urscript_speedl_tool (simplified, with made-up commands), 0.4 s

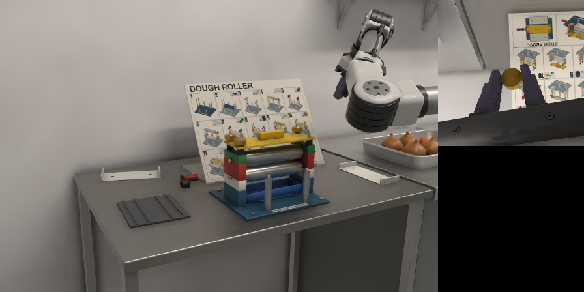R 366 162 1253, -24 87 42, -79 7 -60, 27. Base. Camera 400, 0 25 97, 100 0 0

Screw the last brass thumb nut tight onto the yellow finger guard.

speedl(in_tool([0.047, 0.163, -0.096, 0.47, 0.01, -1.85]), a=5)
rq_move(254)
set_base([0.000, 0.000, 0.000])
